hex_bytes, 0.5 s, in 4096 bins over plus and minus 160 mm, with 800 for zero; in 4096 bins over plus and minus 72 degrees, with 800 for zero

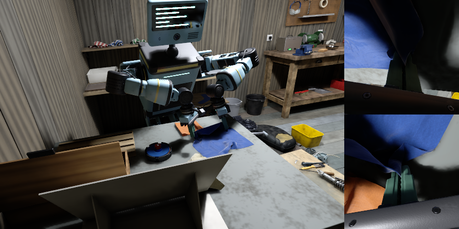R 69 526 891, 16 99 -5, -50 4 -86, 2. L 253 535 968, 28 95 -9, 4 8 100, 2. Base. Camera 558, -3 42 91, 100 7 0

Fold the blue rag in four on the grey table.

7F47F880A8017F8800F4C80080D80D7F6807804FFF800800800
